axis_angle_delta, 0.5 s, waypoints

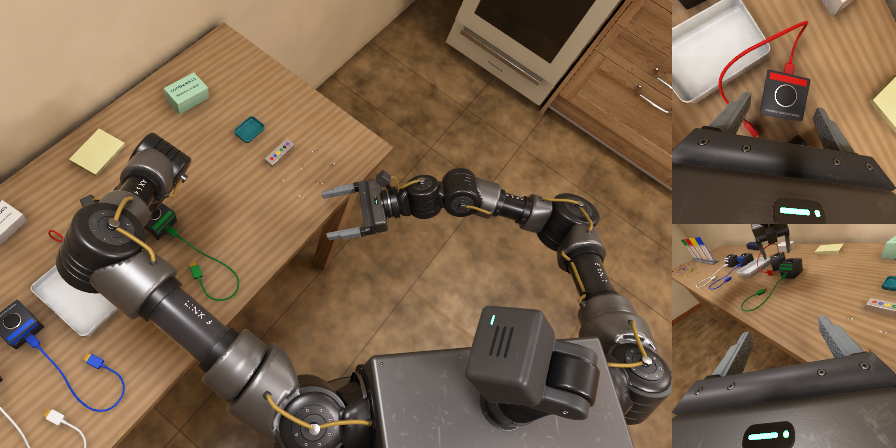R 514 143 97, 0 94 -34, 100 0 0, 92. L 512 608 65, 0 50 -87, 100 0 0, 88. Camera -19 357 1172, 42 -18 -89, -12 -98 15

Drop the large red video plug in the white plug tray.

right position: 0.0 0.0 0.0
left position: -0.9 -0.7 3.1; rotation: -0.03 0.07 -1.00 27.6
